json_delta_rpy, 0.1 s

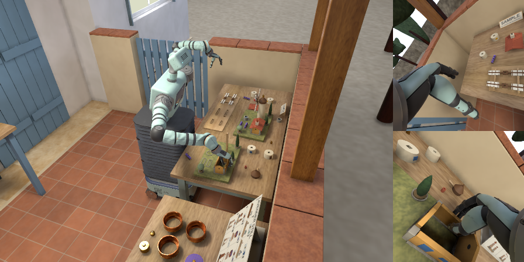R 567 -424 64, 5 3 -100, 100 -7 4, 20, tips 13 23 105, 19 55 106, 5 55 105. L 290 432 302, 0 0 -100, -71 -71 0, 81, tips 13 10 103, 18 -89 104, 3 -90 105. Base. Camera 797 -1606 1231, -26 75 -60, 95 30 -4

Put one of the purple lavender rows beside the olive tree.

{"right": {"position": {"x": -0.4, "y": -0.6, "z": 7.3}}}
